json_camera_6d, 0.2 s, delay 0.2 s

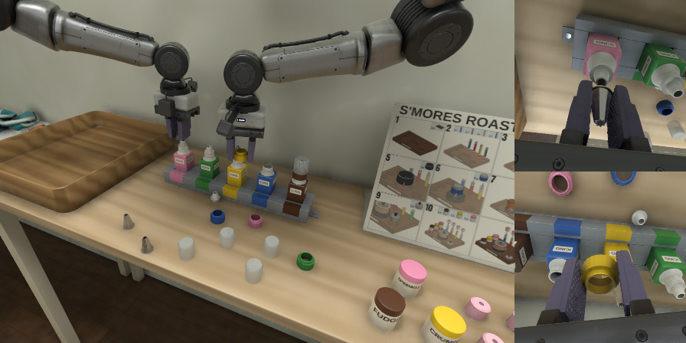R -36 -42 604, -6 86 51, -100 -9 3, 32. L -199 -100 693, -6 86 51, 93 23 -28, 19. Base. Camera 422, 6 -86 -51
{"right": {"position": [-0.036, -0.042, 0.604], "rotation": [-0.073, 0.507, -0.859, -0.996, -0.089, 0.032], "gripper": 0.032}, "left": {"position": [-0.199, -0.100, 0.693], "rotation": [0.362, -0.456, 0.813, 0.930, 0.231, -0.285], "gripper": 0.019}, "base": [0.000, 0.000, 0.000]}

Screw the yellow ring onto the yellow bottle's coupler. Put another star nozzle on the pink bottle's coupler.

{"right": {"position": [-0.047, -0.063, 0.614], "rotation": [0.249, 0.506, -0.826, -0.967, 0.076, -0.245], "gripper": 0.029}, "left": {"position": [-0.196, -0.100, 0.703], "rotation": [0.361, -0.458, 0.813, 0.931, 0.231, -0.284], "gripper": 0.014}, "base": [0.000, 0.000, 0.000]}
